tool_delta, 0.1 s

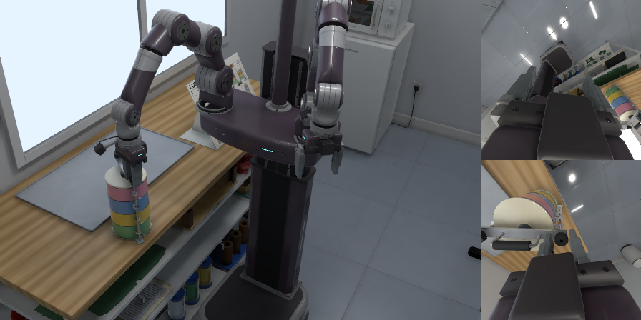R -285 911 1223, 1 100 0, 67 -1 -74, 34. L 240 787 1118, 0 100 0, -97 0 -24, 94. Base. Camera 1174, 2 56 83, 100 -4 0

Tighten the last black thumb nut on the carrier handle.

R500500500500500501500 L500500500
